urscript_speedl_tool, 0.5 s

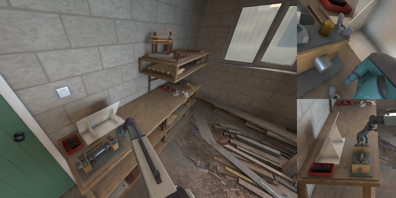R -262 831 669, -1 100 0, -94 -1 33, 29, tips 15 14 122, 15 81 123, 6 36 87, -9 31 79, -18 32 70. Base. Camera 1685, 0 53 85, 100 0 0

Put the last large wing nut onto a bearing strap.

speedl(in_tool([0.000, 0.000, 0.003, 0.00, 0.01, 0.01]), a=5)
rq_move(176)
set_thumb([0.000, 0.000, 0.000])
set_index([0.000, 0.000, 0.000])
set_middle([0.000, 0.000, 0.000])
set_ring([0.000, 0.000, 0.000])
set_little([0.000, 0.000, 0.000])
set_base([0.000, 0.000, 0.000])
